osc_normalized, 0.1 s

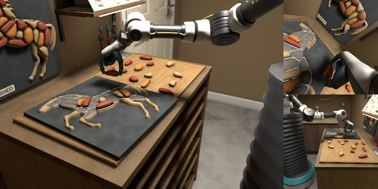R 464 -608 90, 0 0 -100, 90 -43 0, 37, tips 15 12 125, 15 83 126, 7 44 64, -10 42 58, -21 42 52. Base. Camera 515 309 471, -17 -86 -47, -98 20 -1

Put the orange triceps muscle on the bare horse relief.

[0.051, 0.095, 0.008, -0.007, 0.001, -0.183, 0.55, 0.000, 0.000, 0.000, 0.000, 0.000, 0.000, 0.000, 0.000, 0.000, 0.000, 0.000, 0.000, 0.000, 0.000, 0.000, 0.000, 0.000, 0.000]
